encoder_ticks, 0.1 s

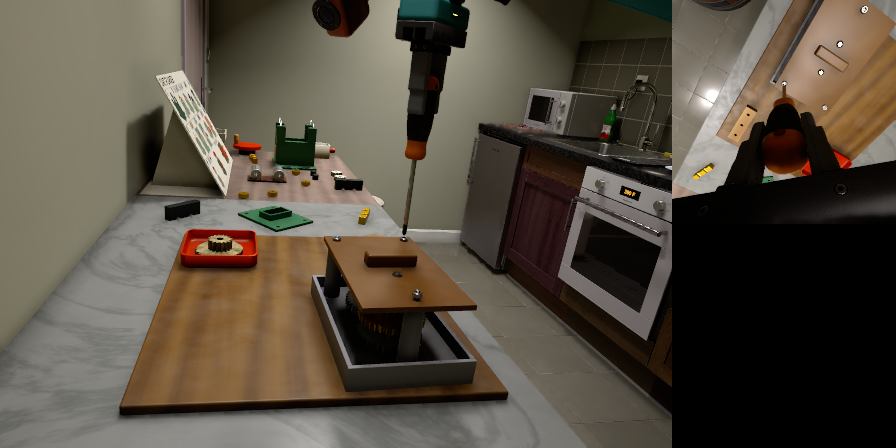R joints 11 6 70 0 104 21, 680 -120 295, -1 1 -100, 53 85 0, 33. Camera 775 509 334, 0 -95 -32, -100 -4 9
2174,2118,2843,2052,3237,2284,33

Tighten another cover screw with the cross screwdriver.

2173,2119,2842,2047,3239,1897,23
